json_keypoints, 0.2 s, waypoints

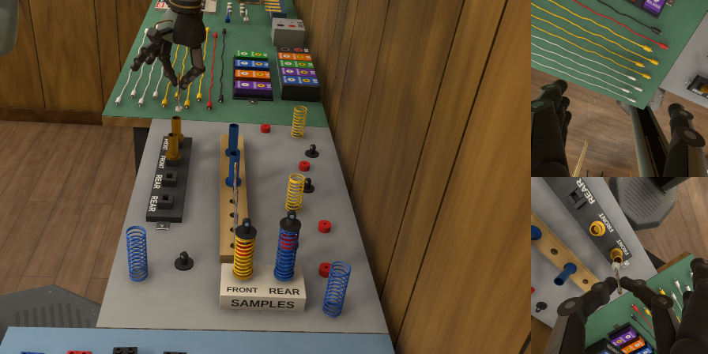R 406 -46 988, -7 7 -100, -66 75 10, 1, tips 0 -12 145, 23 91 138, 0 7 147, -23 91 138. L 446 276 1079, 0 0 -100, 0 -100 0, 126, tips 0 76 145, 23 -74 147, 0 -74 147, -23 -74 147. Base. Camera 153 -1054 1451, 35 76 -55, 93 -37 8
{"right": {"points": [413.5, -54.8, 1107.6, 412.6, -53.8, 987.1, 398.7, -38.0, 989.2], "thumb": [0.0, -11.6, 145.2], "index": [23.0, 91.4, 137.5], "middle": [0.0, 7.3, 146.8], "ring": [-23.0, 91.0, 138.2]}, "left": {"points": [446.0, 276.3, 1199.0, 445.7, 203.1, 1079.1, 445.5, 349.2, 1078.9], "thumb": [0.0, 75.7, 144.9], "index": [23.0, -74.0, 146.5], "middle": [0.0, -74.0, 146.5], "ring": [-23.0, -74.0, 146.5]}, "base": [0.0, 0.0, 0.000]}

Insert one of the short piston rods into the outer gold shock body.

{"right": {"points": [412.5, -49.0, 1097.9, 411.3, -47.0, 977.5, 398.2, -32.1, 979.5], "thumb": [0.0, -8.2, 144.0], "index": [23.0, 91.2, 137.7], "middle": [0.0, 1.8, 144.7], "ring": [-23.0, 90.9, 138.3]}, "left": {"points": [445.7, 276.2, 1199.0, 445.6, 203.0, 1079.0, 445.4, 349.1, 1078.9]}, "base": [0.0, 0.1, 0.000]}
